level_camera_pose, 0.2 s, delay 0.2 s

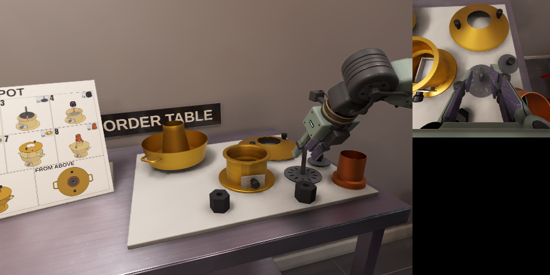R 243 246 542, -10 80 59, 99 0 17, 36. Camera 333, -2 34 94, 100 5 0
R561561386490580559599500517036

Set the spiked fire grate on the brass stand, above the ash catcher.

R561563386490580559599500517000
